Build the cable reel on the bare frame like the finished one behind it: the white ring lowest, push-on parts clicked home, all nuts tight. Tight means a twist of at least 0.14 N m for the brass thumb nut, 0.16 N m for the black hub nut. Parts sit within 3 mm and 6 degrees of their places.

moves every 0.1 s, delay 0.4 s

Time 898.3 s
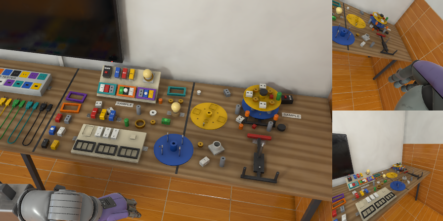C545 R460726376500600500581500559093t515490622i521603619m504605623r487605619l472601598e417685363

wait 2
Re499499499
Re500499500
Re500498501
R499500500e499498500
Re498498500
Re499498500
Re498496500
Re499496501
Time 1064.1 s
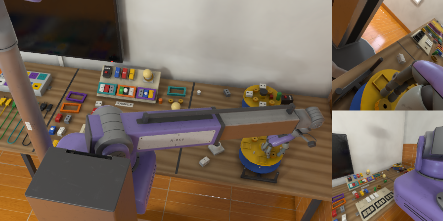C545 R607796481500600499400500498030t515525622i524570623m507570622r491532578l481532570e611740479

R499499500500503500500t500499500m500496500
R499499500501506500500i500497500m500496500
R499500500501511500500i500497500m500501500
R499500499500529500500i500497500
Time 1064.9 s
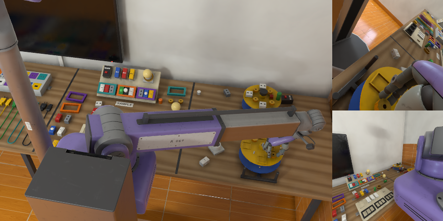C545 R607796481500600500401500513021t515528622i524564623m507564623r491532578l481532570e611740476

R499499500501566500500t502514496i499496499m499493498l502499496
R499499500500566500500i498493498r500499496
R499499500500565499500t502513496i498491498m500494498r500499496l502500496
R499499500500566499500r500499496l502500496
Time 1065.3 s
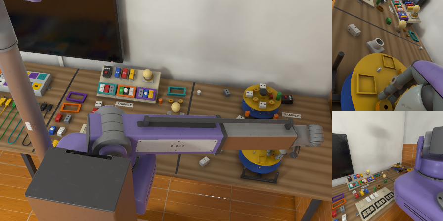C545 R607796481500600499439500579020t515529622i524562623m507565623r491532578l481532570e605740460

R499499500500565498500i499491498r500499496l501500496
R499499500500561498500r500499496l501499496
R499498500500557498500
R499499500500554499500r500499496l501500497
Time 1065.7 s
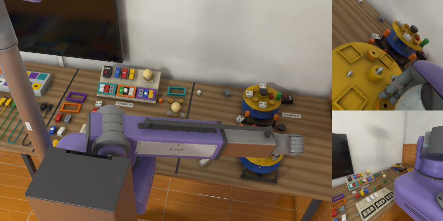C545 R607796481499600499519501598017t514531622i523563623m506563622r492530573l483531565e585739451

R499499500500552499500
R499499501499551499500t503513496r500499496l500500498
R499499501499552499500r500500496l500500498
R500499501499553499500
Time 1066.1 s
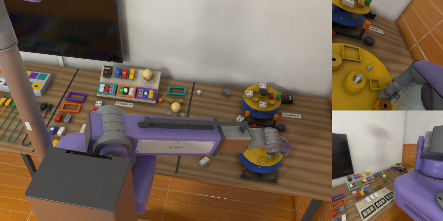C545 R607796481499600500584501555017t514530622i524562623m506563623r492529570l483530560e564738456

R500499501499557499500
R500499500498561499500r500500497
R500499500498564500500
R500499500498565500500
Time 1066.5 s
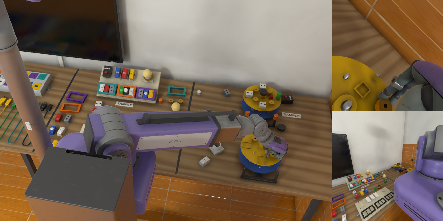C545 R607796481499600501600502490017t514530622i524562623m506563623r492528566l483530557e557738469

R500499501499566500500
R500499501499566501500
R500499500499565501500
R500499500499566501500
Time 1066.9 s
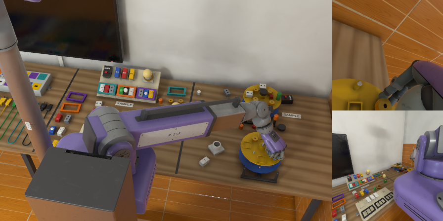C545 R607796481500600501563501422017t514530622i524562623m506562623r492528564l483530556e563739487

R500499500499566501500
R500499500500566502500
R500498500500551502500
R500498499500528502500
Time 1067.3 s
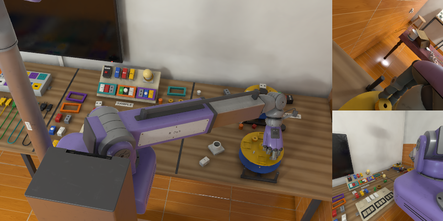C545 R607796481501600501482501402017t514530622i524562623m506563623r492528564l483530556e583740498

R499498500500509501500
Rt504511496i499493498m500496498
R499499500t504509498m500497499
Rt503507498i499495499
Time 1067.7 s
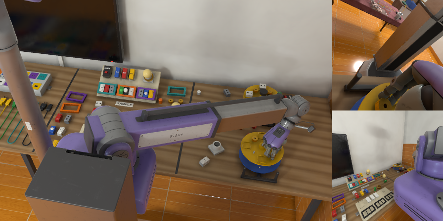C545 R607796481501600500420500440017t514530622i524562623m506563623r492528564l483530556e603740493

R500499499500498500500t500502500i499498500m500499500r500500499
R500499500500497500500t499500500i499500500m499500500r500500501
R499499500500496500500t499500500m500501500r499500500
R499499500500495500500t500499500i500501500r500500499
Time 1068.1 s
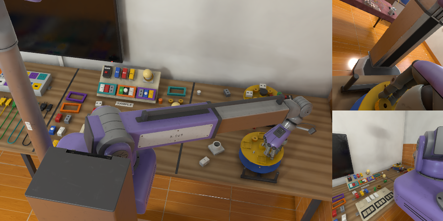C545 R607796481500600500418500443018t515530622i524562623m506563623r492528564l483530556e605740492

R499499500500491500500i500501500m500501500r500500499
R499499500500485500500t500497500i500503500m500503500
R499499500500468499500t501496500i500507500m500505500r500500503l500500502
R499499500500450499500t501497500i500506500m500505500l500501508
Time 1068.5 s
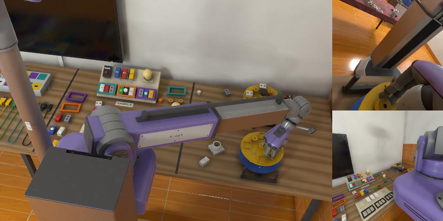C545 R607796481500600500420500440020t514529622i524563623m506564623r492528565l483530557e604740492

R499499500500438499500i500503500r499502507l500500507
R499499500500435500500r499501506l499501509
R499499500499435500500
R499499500499435499500r500501503l500501505
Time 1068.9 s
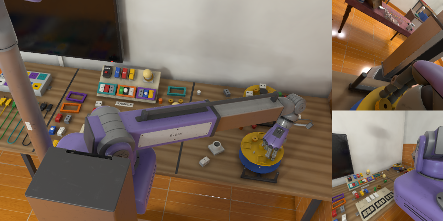C545 R607796481500600500441500419028t514525622i524568623m506568623r492528566l483530558e600740495

R499499500500435499500r500501503l501501503
R498499500501434499500r500501503
R498499500501435499500r500501503l500501502
R499498499501436499500l500501502
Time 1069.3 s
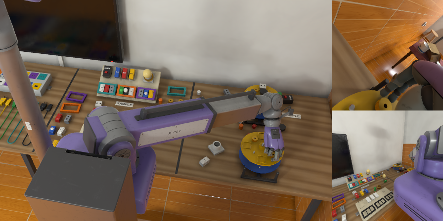C545 R607796481499600501510501401030t515525622i524570623m506570623r492529573l482531566e579740497

R499498499501440498500
R499498499501445498500
R500499499501449499500
R501499499501450499500
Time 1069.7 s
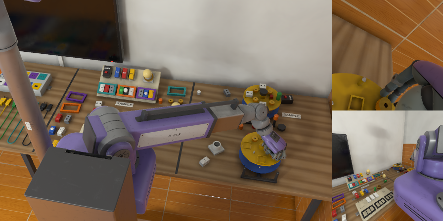C545 R607796481498600500587501451030t515525622i524570623m506570623r492531578l482532569e561739484

R501499499502450499500
R500499500502447500500
R501499500501443500500
R501498501501438500500
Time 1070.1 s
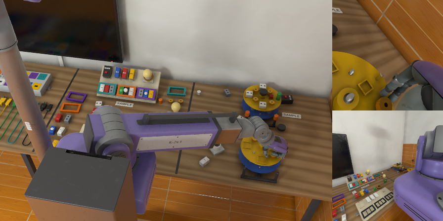C545 R607796481499600499598501521030t515525622i524570623m506570623r492531578l482532570e557738467

R501498500502436500500
R500498500502435501500
R500499500501434501500
R500499501500434501500
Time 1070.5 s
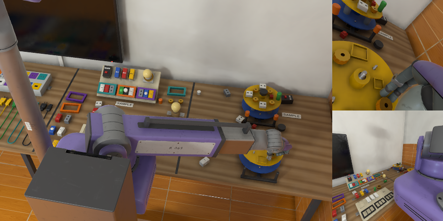C545 R607796481500600498561501579030t515525622i524570623m506570623r492531578l482532570e567738455

R500499501500435501500
R500498500500435502500
R500499500500435502500
R500499500500435502500
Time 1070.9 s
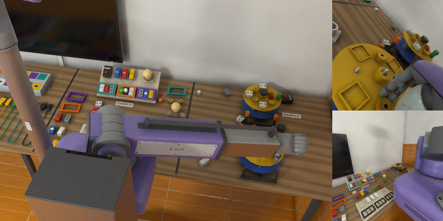C545 R607796481501600499491501600030t515525622i524570623m506570623r492531578l482532570e588739451

R500499501499436501500
R500498501499452501500
R499498501499475501500
hold
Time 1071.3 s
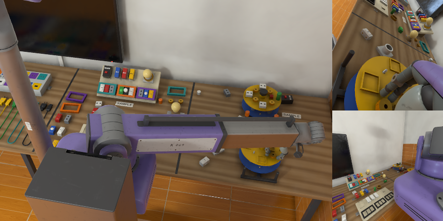C545 R607796481501600500413501550030t515525622i524570623m506570623r492531578l482532570e607740463

hold
R500499500500501500500t500501500i500497500m500499500
R500499500500503500500t500505500i500493500m500496500
Rt500506500i500492499m500495500
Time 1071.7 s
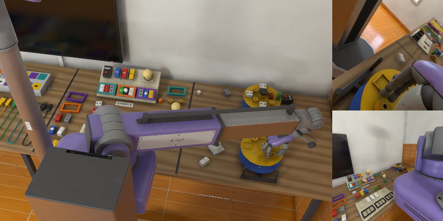C545 R607796481500600500400500499030t515525622i524570623m506570623r492531578l482532570e611740478

R499499500500503500500t500505500i500492499m500495500
R499499500500503500500t500505500i500499500m500495500
R499499500500504500500t500500499m500495500
R499499500500505500500m500495500
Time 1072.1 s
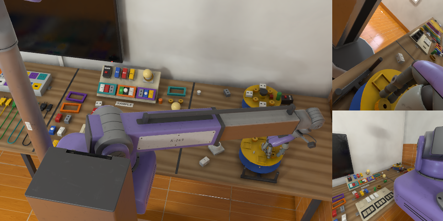C545 R607796481500600500400500501024t515527622i524565623m506568623r492531578l482532570e611740478

R499500500500510500500t501505498i499497499m500498499r500500499
R499500500500529499500t501512497i499494499m500497498r500499497l501500499
R500500500500549499500t502517496i499492499m500495497r500499496l501499496
R499499499500561500500t502516495m500493497r500499496l502499496
